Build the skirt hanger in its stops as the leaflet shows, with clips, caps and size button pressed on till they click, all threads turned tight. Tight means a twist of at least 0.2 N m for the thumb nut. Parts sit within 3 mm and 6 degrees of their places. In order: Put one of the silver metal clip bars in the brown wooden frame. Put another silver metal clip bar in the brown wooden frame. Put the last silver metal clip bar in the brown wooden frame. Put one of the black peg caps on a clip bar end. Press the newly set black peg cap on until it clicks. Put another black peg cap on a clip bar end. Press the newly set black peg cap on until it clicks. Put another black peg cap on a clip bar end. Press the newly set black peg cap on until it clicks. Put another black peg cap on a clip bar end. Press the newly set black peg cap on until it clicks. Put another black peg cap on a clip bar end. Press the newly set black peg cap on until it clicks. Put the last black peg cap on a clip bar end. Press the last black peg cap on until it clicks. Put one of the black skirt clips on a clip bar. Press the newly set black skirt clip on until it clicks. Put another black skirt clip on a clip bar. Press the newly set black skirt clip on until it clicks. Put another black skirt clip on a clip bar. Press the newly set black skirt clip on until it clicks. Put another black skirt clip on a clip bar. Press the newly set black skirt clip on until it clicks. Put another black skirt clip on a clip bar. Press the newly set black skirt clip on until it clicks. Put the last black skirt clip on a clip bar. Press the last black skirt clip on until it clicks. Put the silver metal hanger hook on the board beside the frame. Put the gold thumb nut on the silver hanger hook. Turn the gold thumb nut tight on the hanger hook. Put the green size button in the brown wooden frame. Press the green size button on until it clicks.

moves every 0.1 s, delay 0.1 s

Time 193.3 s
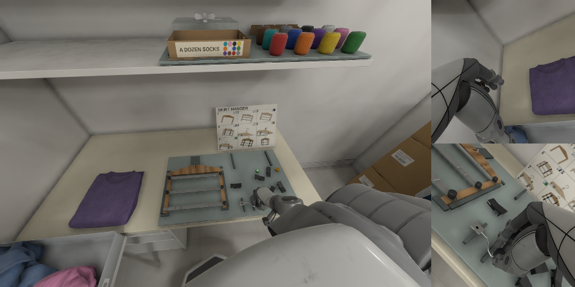C546 R548675319500600500465500594009t516537634i525561635m507563635r489547560e638594268 L349590273500600500548500412104t509510633i525388635m506387635r489387631e359573169 E471546

R448500499t500514495e464550513
R448499498t500514496e459549512
R448499498t500514496e456547511
R448499498t500514496e452543511
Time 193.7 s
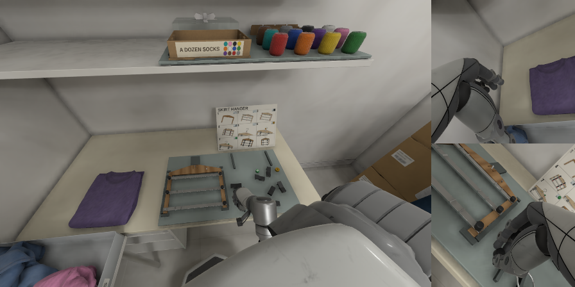C546 R525675318500600500465500594009t516537634i525561635m507563635r489547560e622616273 L349590273500600500548500412104t509510633i525388635m506387635r489387631e359573169 E471546

R448499498t500514495e449539511
R448499499t500514495e447535510
R448500499t500514495e446530510
R448499499t499514496e445525510
